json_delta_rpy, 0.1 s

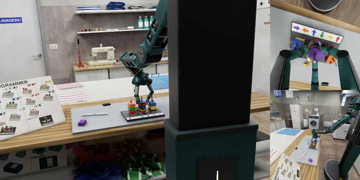R 549 67 102, 0 0 -100, 15 99 0, 43, tips 0 -29 152, 25 14 151, -27 16 152. Base. Camera -719 301 473, 96 -15 -23, -17 -98 -5

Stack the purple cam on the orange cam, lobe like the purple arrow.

{"arm": {"position": {"x": 0.1, "y": 0.1, "z": 11.7}, "grip": 0.35}}
